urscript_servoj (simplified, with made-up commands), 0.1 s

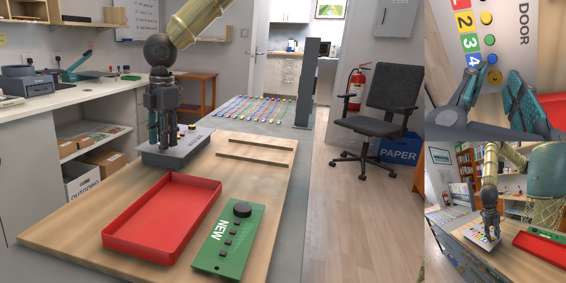R joints 110 -9 34 74 139 46 148, 806 153 94, 0 0 -100, -99 10 0, 38. Torso joints 743. Camera 235 671 367, 57 -74 -34, -78 -62 3
servoj([1.9198, -0.1570, 0.5871, 1.2960, 2.4230, 0.8079, 2.5795])
rq_move(169)
set_torso([0.743])

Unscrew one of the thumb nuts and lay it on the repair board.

servoj([1.9208, -0.1644, 0.5743, 1.2940, 2.4406, 0.8010, 2.6475])
